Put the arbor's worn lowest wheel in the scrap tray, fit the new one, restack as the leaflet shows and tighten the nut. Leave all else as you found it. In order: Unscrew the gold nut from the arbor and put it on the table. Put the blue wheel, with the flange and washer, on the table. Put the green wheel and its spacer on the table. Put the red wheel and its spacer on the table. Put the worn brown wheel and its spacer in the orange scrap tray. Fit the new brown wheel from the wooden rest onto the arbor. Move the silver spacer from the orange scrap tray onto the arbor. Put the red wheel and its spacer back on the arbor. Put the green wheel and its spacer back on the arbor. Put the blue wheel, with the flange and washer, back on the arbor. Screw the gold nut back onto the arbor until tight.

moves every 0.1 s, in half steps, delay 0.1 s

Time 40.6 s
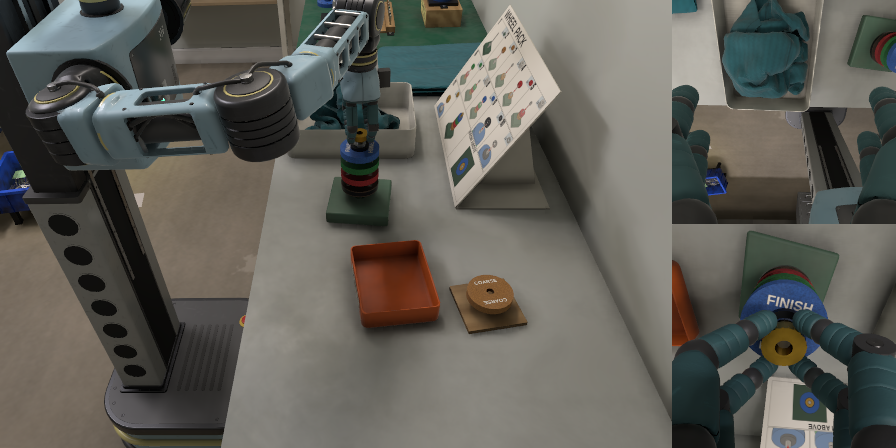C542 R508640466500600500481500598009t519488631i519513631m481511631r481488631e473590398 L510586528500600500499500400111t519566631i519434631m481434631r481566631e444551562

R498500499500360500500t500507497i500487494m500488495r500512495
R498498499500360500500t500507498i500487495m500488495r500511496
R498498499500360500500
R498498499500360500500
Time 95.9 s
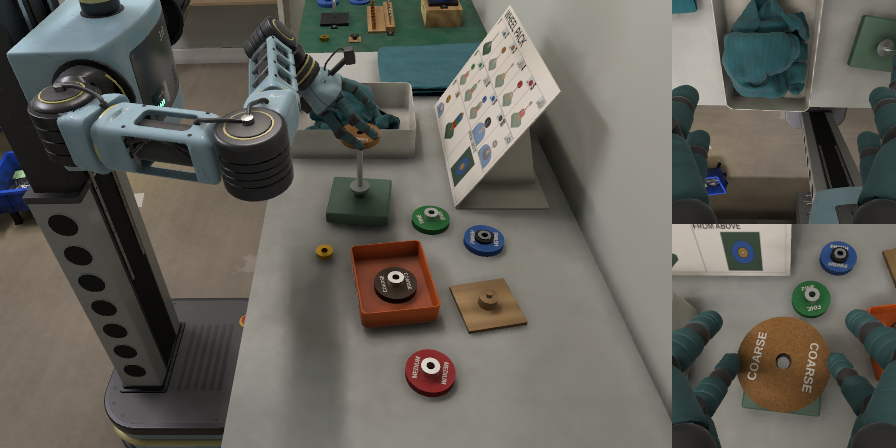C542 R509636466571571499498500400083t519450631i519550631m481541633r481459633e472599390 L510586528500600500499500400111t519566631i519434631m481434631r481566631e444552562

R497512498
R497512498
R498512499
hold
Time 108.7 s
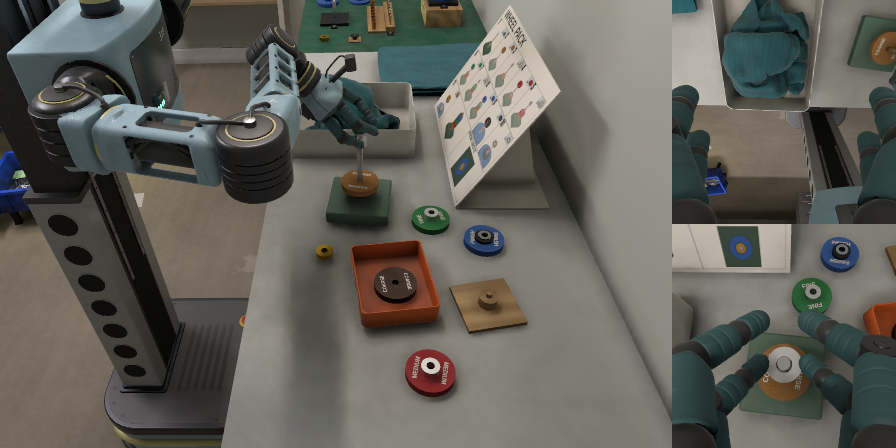C542 R510639466571571499498500400018t519483631i519517631m481519631r481481632e472601390 L510586528500600500499500400111t519566631i519434631m481434631r481566631e444552562

Rm500484494
hold
Rr500517493
R498500499
R498516499m500483494
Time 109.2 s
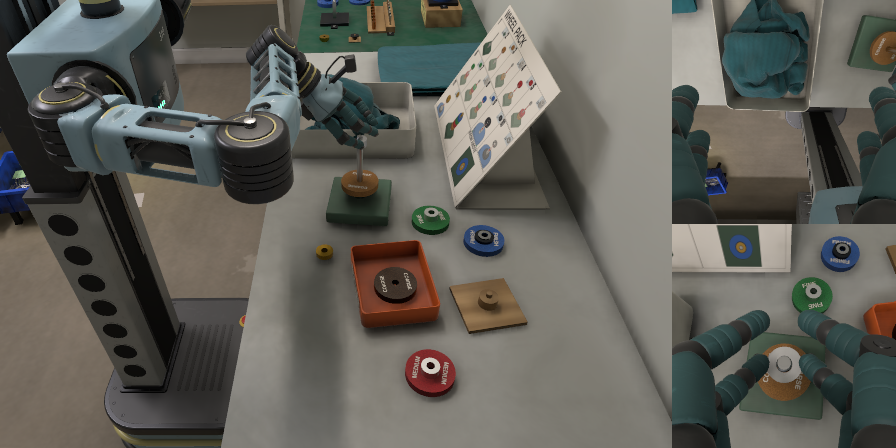C542 R510639466571571499498500400018t519483631i519517631m481519631r481481631e472601390 L510586528500600500499500400111t519566631i519434631m481434631r481566631e444552562

R498536499
R498564499r500517493
R497584498r500518493
R497586498
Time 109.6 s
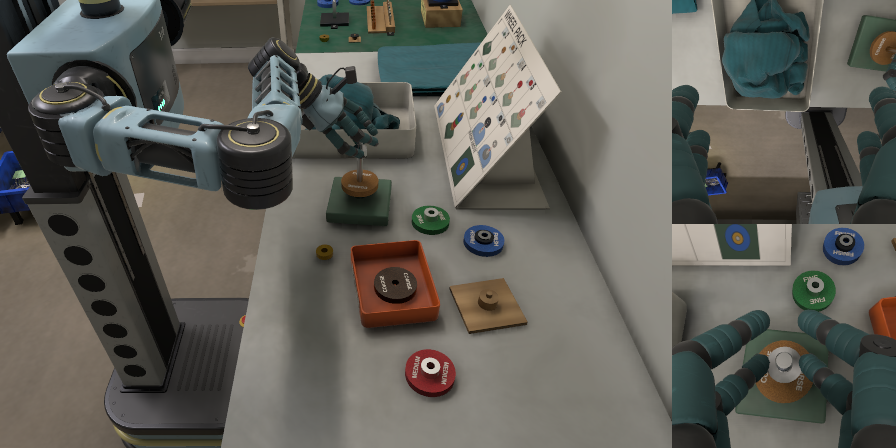C542 R510646466571571498498500400018t519483631i519517631m481519631r481482631e472603391 L510586528500600500499500400111t519566631i519434631m481434631r481566631e444552562

R497576498m500482493
R497554498
R498536499
Rr500518492
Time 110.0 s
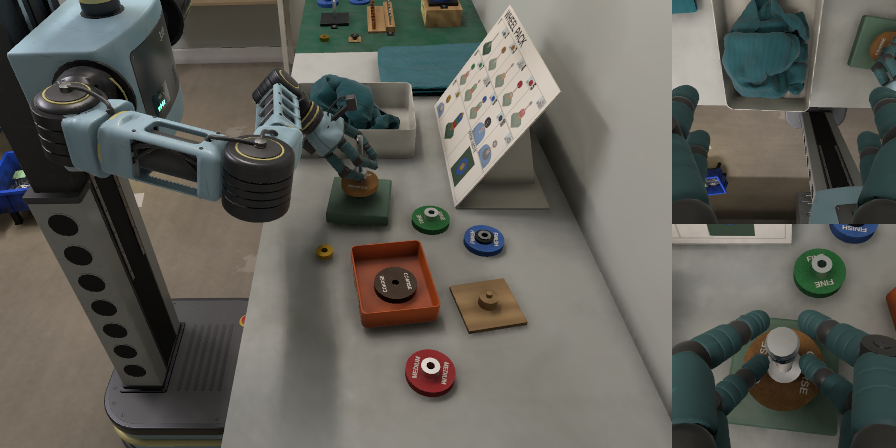C542 R510659466571571499498500400018t519483631i519517631m481519631r481482631e471609391 L510586528500600500499500400111t519566631i519434631m481434631r481566631e444552562

R498508499
Rr500519492
Rm500481493
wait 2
Rt500491500i500509500m500490494r500510494
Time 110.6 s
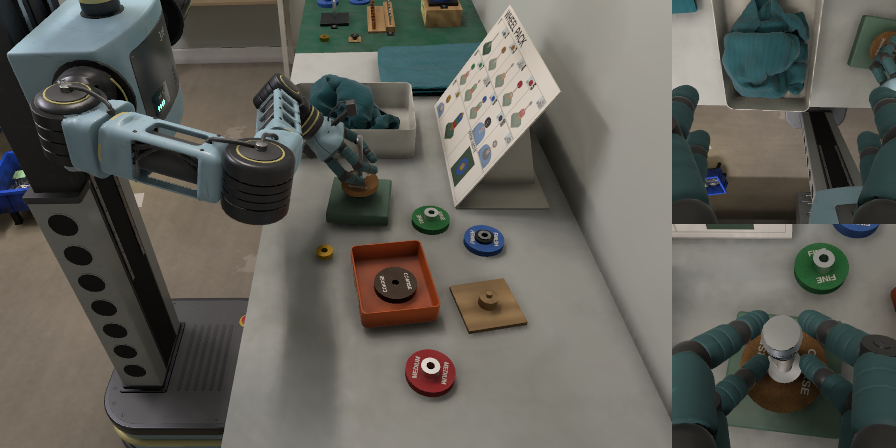C542 R510661466571571499498500400018t519483631i519517631m481519631r481482631e471611391 L510586528500600500499500400111t519566631i519434631m481434631r481566631e444552562

Rm500491494r500509494
Rm500493495r500508495
Rm500494496r500507496
Rm500495497r500506497
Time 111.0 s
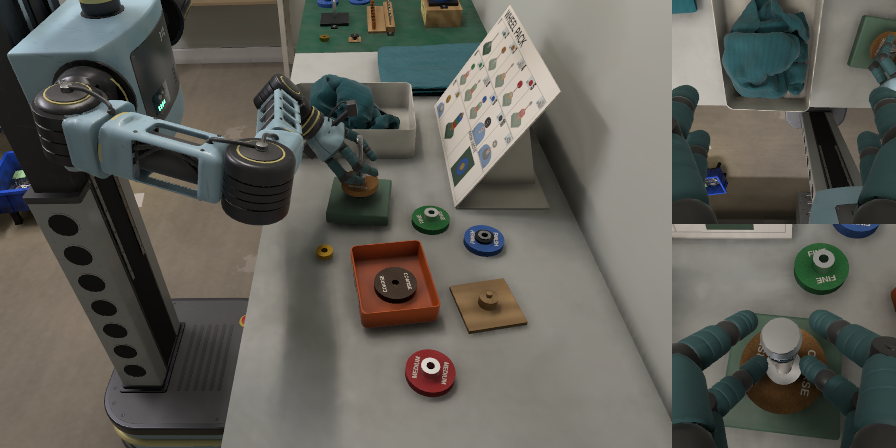C542 R510661466571571499498500400035t519474631i519525631m481519629r481481629e471611391 L510586528500600500499500400111t519566631i519434631m481434631r481566631e444552562

Rm500497498r500505498
Rm500498499r500503499
Rm500499500r500502499
Rm500500501r500501500
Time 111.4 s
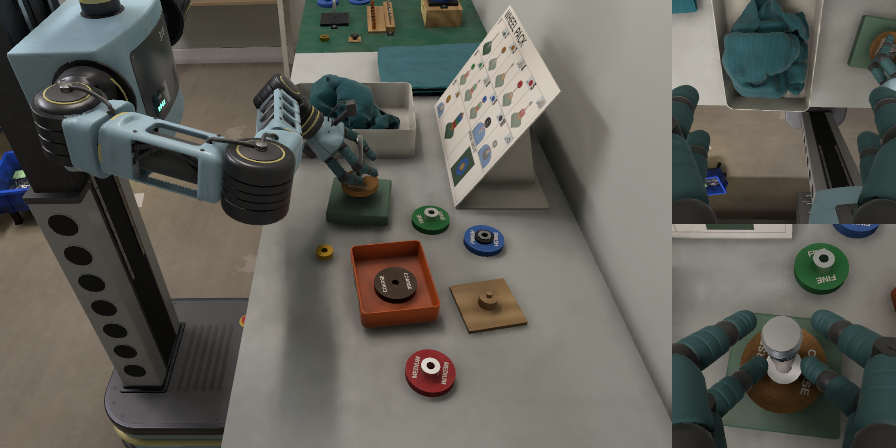C542 R510661466571571499498500400036t519474631i519526631m481520628r481481629e471611391 L510586528500600500499500400111t519566631i519434631m481434631r481566631e444552562

Rm500501501r500500501
Rm500502501r500499501
Rm500503501r500498501
Rm500504501r500496501
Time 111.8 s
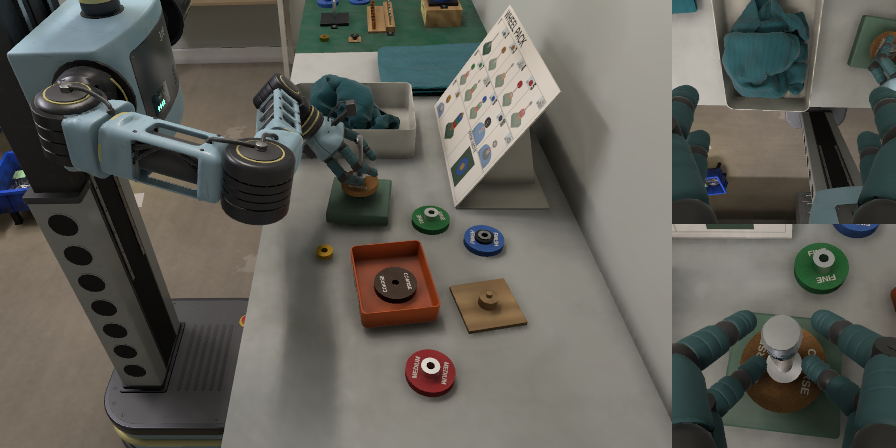C542 R510661466571571499498500400036t519474631i519526631m481521630r481479630e471611391 L510586528500600500499500400111t519566631i519434631m481434631r481566631e444552562

R498494499t500495500i500505500m500509501r500490501
R497474500t500483500i500517500m500520501r500479501
R497446500t500477500i500523500m500525501r500474501
R497410500
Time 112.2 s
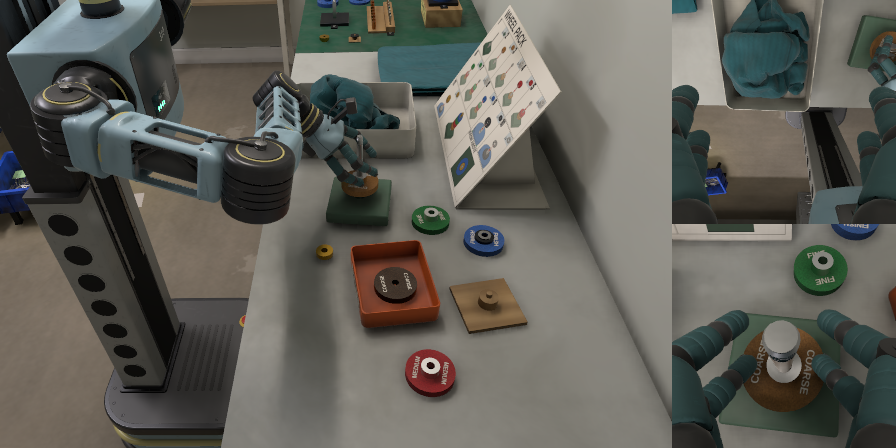C542 R510658466571571499498500400053t519464631i519534631m481533631r481467631e471610391 L510586528500600500499500400111t519566631i519434631m481434631r481566631e444552562

R498384499
R498378499
R498390496
R501418483
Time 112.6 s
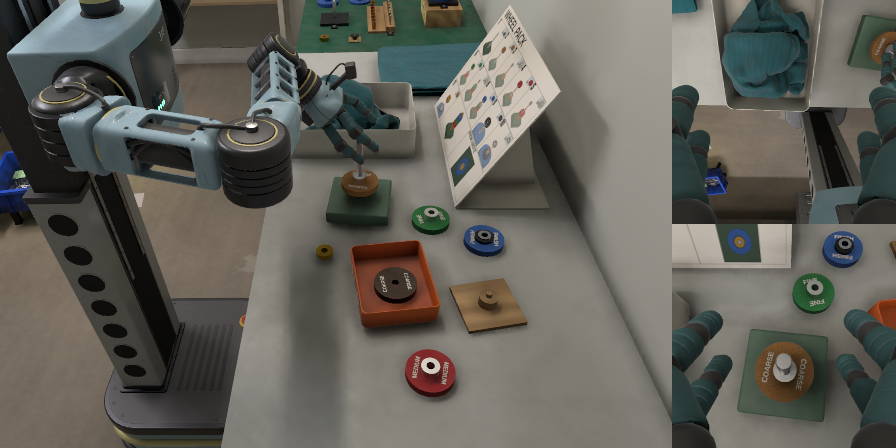C542 R510640466571571499498500400082t519450631i519549631m481549631r481451631e472602390 L510586528500600500499500400111t519566631i519434631m481434631r481566631e444552562

R507448465
R514478433
R522498403
R523512381
